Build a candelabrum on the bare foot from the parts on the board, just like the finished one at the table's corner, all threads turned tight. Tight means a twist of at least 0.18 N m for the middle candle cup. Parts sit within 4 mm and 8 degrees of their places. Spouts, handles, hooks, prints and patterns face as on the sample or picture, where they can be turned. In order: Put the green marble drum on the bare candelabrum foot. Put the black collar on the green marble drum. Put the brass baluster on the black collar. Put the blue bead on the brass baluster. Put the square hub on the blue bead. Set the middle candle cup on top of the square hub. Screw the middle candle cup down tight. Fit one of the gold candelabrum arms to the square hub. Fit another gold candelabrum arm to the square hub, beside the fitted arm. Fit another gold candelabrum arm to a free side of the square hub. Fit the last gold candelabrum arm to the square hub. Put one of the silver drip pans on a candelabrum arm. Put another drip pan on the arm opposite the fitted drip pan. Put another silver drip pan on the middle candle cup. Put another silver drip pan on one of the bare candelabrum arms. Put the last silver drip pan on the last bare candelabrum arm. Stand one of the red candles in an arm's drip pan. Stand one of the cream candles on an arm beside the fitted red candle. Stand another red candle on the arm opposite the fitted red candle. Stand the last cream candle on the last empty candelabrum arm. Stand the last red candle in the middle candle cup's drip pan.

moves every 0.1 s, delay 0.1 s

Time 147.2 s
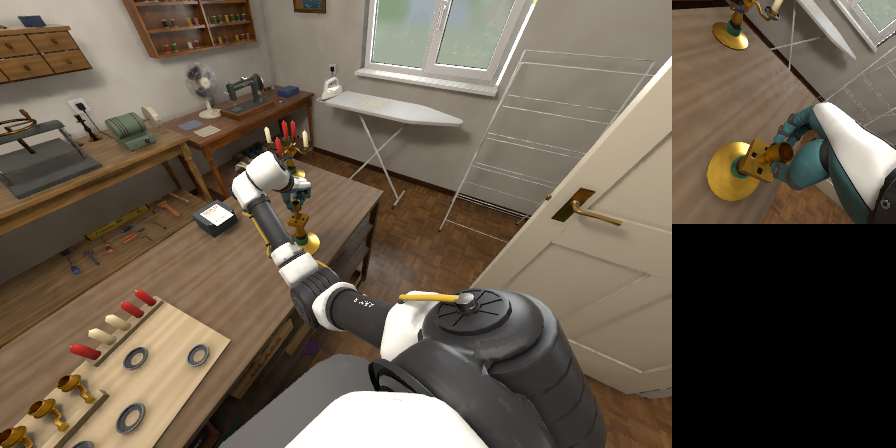C546 R463620393500600500535500594027t513526624i525566625m504569625r491542558l478541552e488610307 E463546

R500478498t502493500i499508500m501505500r499500504l501498503
R500477498t502496500i499504500m502501500r499499503l501498503
Rt502500500r500500502l501498503
Rr500500502l500500502
Rr500500502l500500502
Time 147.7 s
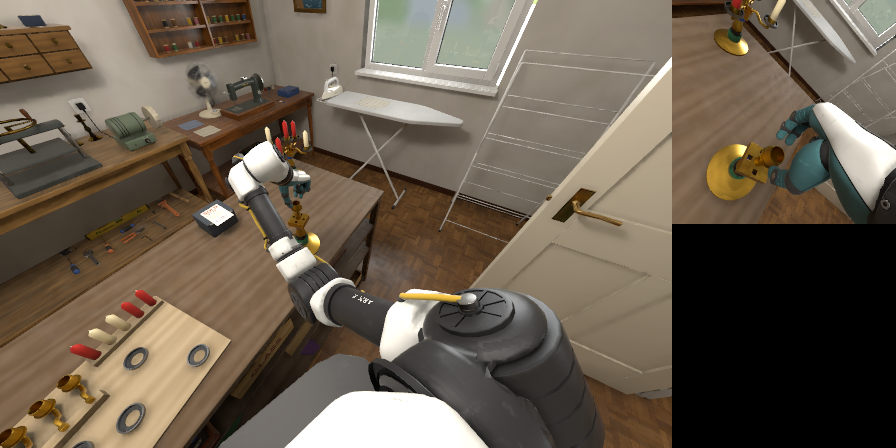C546 R463614393500600500535500594037t515520624i524573625m506573625r490541562l479538557e487607309 E463546

R500498499r500500502
R500495499t500499500i500501500m500501500r500500502l501500502
R500487499r500500502
R500481498
R500479498r500499501l500501501
